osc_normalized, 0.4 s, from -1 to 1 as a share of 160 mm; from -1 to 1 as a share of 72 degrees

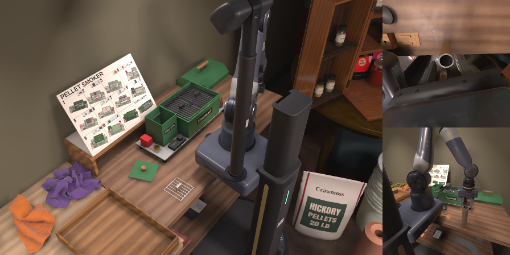R 173 -265 162, 0 0 -100, 38 -93 0, 52. Base. Camera -630 959 1278, 53 -52 -66, -71 -70 -1

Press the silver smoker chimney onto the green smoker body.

[0.004, 0.001, -0.215, 0.000, 0.000, 0.000, 0.06, 0.000, 0.000, 0.000]
